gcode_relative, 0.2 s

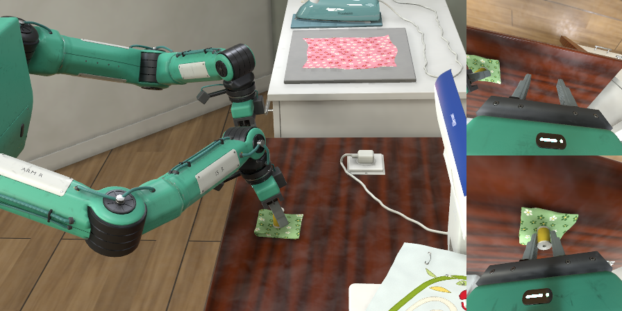R 706 64 24, 32 12 -94, -34 94 0, 26. L 629 258 110, 14 0 -99, -2 100 0, 55. Camera 848 -1394 949, -14 88 -46, 99 13 -7

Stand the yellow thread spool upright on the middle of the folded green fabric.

T1 G91 G1 X0.0 Y0.0 Z0.0 A0.0 B0.0 C0.0 S18.1
